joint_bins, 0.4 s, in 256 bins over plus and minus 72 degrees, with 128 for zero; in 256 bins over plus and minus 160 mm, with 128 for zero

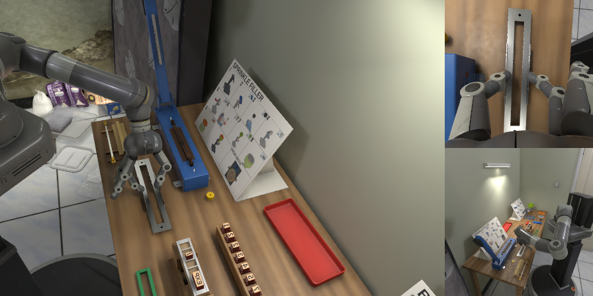R joints -53 104 -68 127 68 80 124, 338 -188 41, -32 -32 -89, -76 64 4, 29, tips 0 -27 175, 30 107 171, 0 25 178, -30 94 176. Torso joints 861. Base. Camera -217 -700 868, 67 32 -67, 48 -88 6

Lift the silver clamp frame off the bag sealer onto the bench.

129 127 130 127 129 126 129 24 128 128 128 128 128 128 128 128 128 128 128 128 128 128 128 128
